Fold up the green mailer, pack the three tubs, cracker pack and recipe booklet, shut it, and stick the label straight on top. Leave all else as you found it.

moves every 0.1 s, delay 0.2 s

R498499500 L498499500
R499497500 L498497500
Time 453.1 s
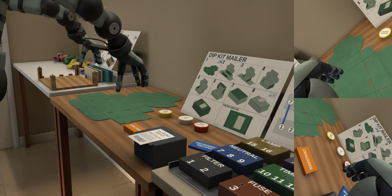C515 R491549472499600499562501579081t513490603i518589604m503589605r489590602e422464433 L450541549501600500438501421080t513510603i518411604m503411605r489410602e366480510

R499493500e502494501 L498493500e501495501
R499486499e502487501 L499487500e502488501
R498480499e501481501 L499480499e502482501
R498475499e500479500 L498475499e501480500
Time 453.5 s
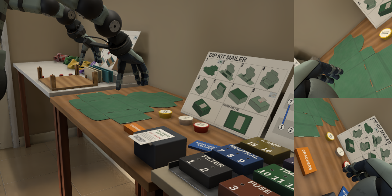C515 R491547472499600499562501579081t513490603i518589604m503589605r489590602e421463433 L450539549501600500438501421080t513510603i518411604m503411605r489410602e366479510

R498472500e499478500 L498472500e500478499
R499475500e500479501 L498475500e501479499
R499478500e501480501 L498478499e502480500
R499479500e502480501 L499479500e501481501
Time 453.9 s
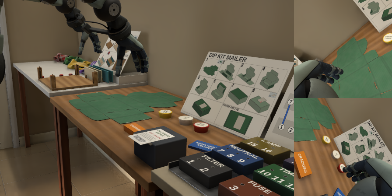C515 R491536472499600500562501579081t513490603i518589604m503589605r489590602e421454432 L450529549501600500438501421080t513510603i518411604m503411605r489410602e366470510

R498478500e501480501 L499479500e501481501
R498479500e502480501 L498480500e501481501
R498480499e502480501 L498480499e501481501
R498479499e502480501 L498479500e501480501
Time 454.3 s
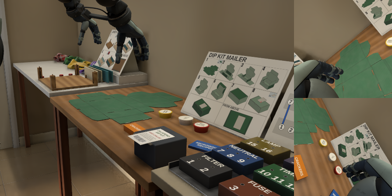C515 R491527472499600499562501579081t513490603i518589604m503589605r489590602e421445432 L450520549500600500438501421080t513510603i518411604m503411605r489410602e366461510

R499478500e501480501 L498478500e501480500
R499479500e502480502 L498480500e502481500
R498479500e502480502 L499480499e502481501
R498479500e502479501 L499479499e502480501
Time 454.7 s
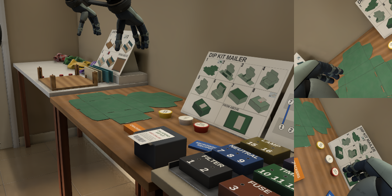C515 R491519472499600499562501579081t513490603i518589604m503589605r489590602e421436432 L450511549501600500438501421080t513510603i518411604m503411605r489410602e366452510

R498480500e503479502 L498480500e501480502
R498484499e505480503 L498484500e502481503
R498490499e504488503 L498491500e502489502
R499496500e503496501
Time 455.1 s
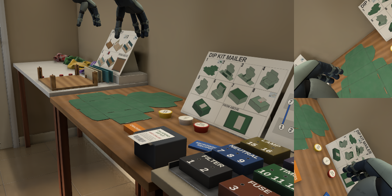C515 R491511472499600499562501579081t513490603i518589604m503589605r489590602e421427433 L450503549501600500438501421080t513510603i518411604m503411605r489410602e366443510

hold
hold
hold
hold
